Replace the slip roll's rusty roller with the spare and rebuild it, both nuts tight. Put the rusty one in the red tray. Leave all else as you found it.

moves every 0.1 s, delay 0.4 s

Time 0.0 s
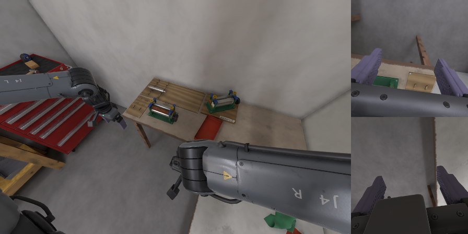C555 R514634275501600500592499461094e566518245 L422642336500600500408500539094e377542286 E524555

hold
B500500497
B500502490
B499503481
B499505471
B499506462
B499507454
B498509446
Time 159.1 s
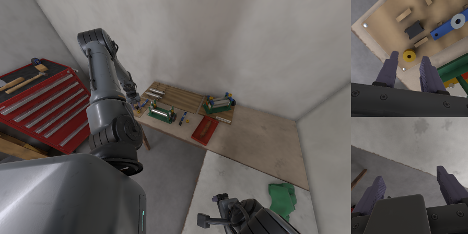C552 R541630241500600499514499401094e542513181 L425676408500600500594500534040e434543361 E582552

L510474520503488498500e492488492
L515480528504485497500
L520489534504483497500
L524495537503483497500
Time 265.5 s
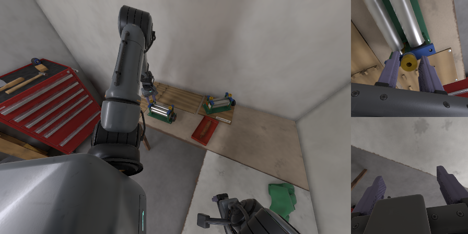C552 R541630241500600499514499401094e542513181 L457659409500600500420501440035e471530361 E582552

L500500501500447500500
L500500501500447500500
L500499500500447500500
L500500500500447500500
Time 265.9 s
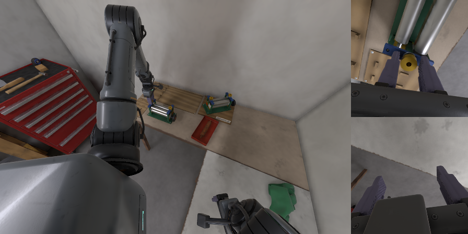C552 R541630241500600499514499401094e542513181 L457659409500600500488500401035e462528360 E582552

L500500500500448500500
L500500500500448500500
L500500500500447500500
L500500500499447500500
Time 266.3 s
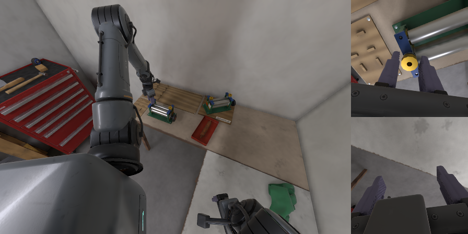C552 R541630241500600499514499401094e542513181 L457659410500600500563500423035e454529360 E582552

L500500500499447500500
L500500500500447501500
L500500500500448501500
L500500500500448500500
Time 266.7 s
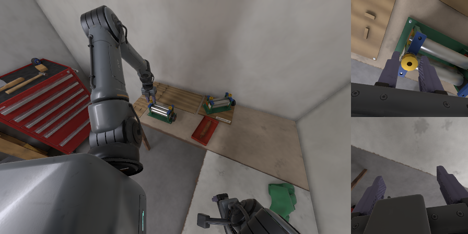C552 R541630241500600499514499401094e542513181 L457659410500600500600500492035e446530359 E582552

L500500500500447500500
L500500500500447500500
L500500500500447500500
L500500500500447500500
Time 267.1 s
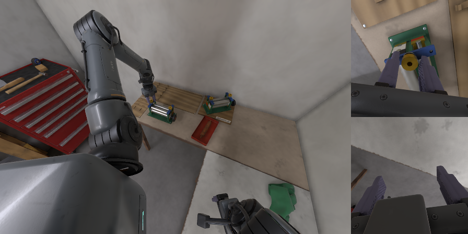C552 R541630241500600499514499401094e542513181 L457659410500600500575500566035e439533359 E582552

L500500500500447500500
L500500500500447500500
L500500500499447500500
L500500500499448500500
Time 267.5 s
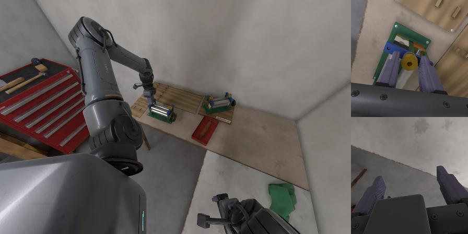C552 R541630241500600499514499401094e542513181 L457659410500600500504500600035e432537358 E582552

L500500500500448500500
L500500500500447501500
L500499500500447501500
L500499500500451500500
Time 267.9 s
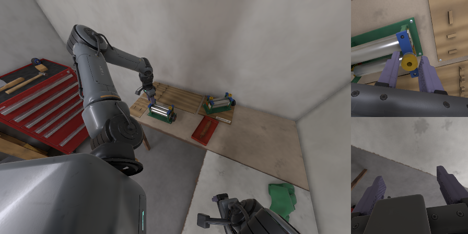C552 R541630241500600499514499401094e542513181 L457659410500600500431500572035e427542358 E582552

L499500500500469500500
L500500500500489500500
hold
L500500500500501500465
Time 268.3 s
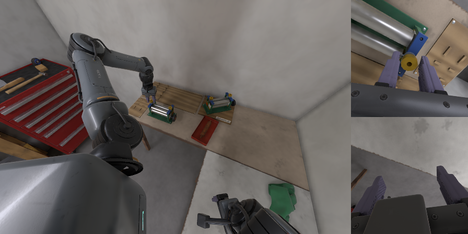C552 R541630241500600499514499401094e542513181 L457659410500600500400500501035e423547357 E582552

hold
hold
hold
hold
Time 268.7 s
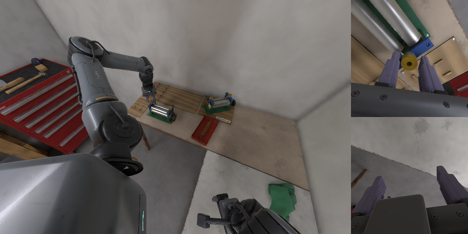C552 R541630241500600499514499401094e542513181 L457659410500600500404500473035e422549357 E582552

hold
hold
hold
L500500500500522500500
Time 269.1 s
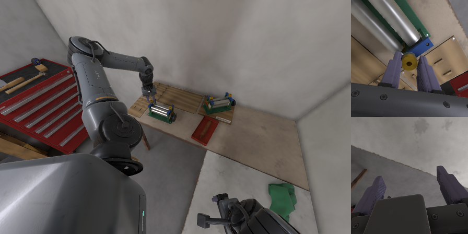C552 R541630241500600499514499401094e542513181 L457659410500600500403500474025e422549357 E582552

L500500500500544500500
L500500500500552500500
L500500500500553500500
L500500500500553500500
L500500500500553500500
